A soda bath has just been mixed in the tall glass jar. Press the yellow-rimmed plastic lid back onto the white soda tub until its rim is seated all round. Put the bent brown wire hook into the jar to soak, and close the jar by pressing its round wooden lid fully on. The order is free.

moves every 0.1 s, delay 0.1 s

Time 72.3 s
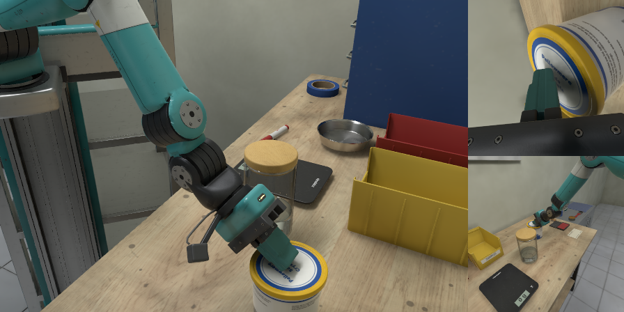C530 R523613371570557456451582530000e452521419

R500512500
R500516500501500501500
R500519500
R500521500
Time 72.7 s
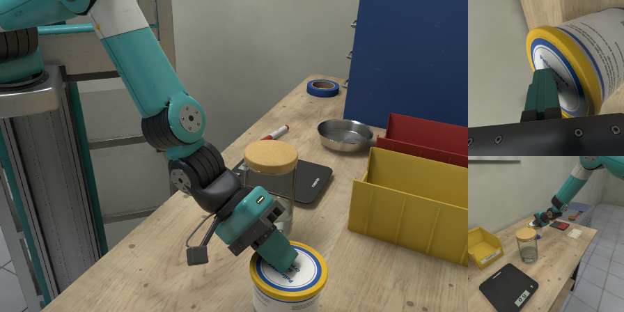C530 R523614371571556456453583529000e453523418

R500523500
R500523500
R500523500
hold
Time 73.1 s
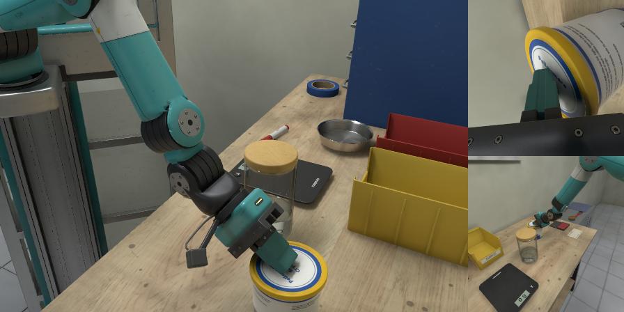C530 R523615371571554455454584528000e453523418

hold
R500512500
R500500500
R499481501
R497460502
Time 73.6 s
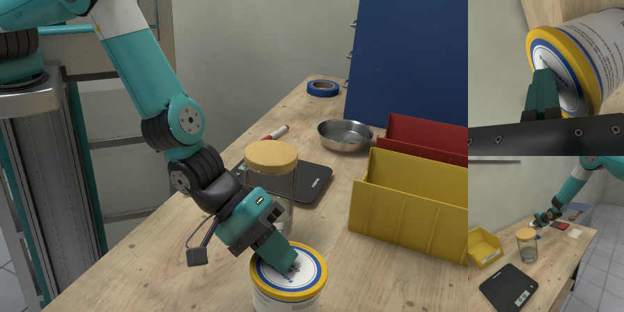C530 R523614371570557456452582530000e452520419

R494446504
R490450506501500500540
R490460506500500500540
R493474504500500500540
